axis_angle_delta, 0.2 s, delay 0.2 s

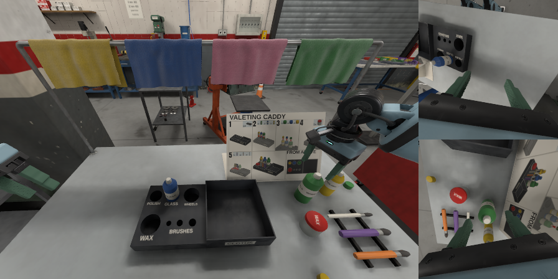R 478 -369 989, 0 0 -100, 94 34 0, 73. L 417 410 1022, 1 -36 -93, 0 93 -36, 75. Base. Camera 196 -5 1335, 79 -4 -62, -5 -100 0

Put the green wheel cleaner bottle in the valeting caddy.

right position: 0.0 -2.0 -0.5; rotation: 0.79 -0.15 0.60 0.1; gripper: 7.4
left position: 0.0 0.0 0.0
base: 0.0 0.0 0.0
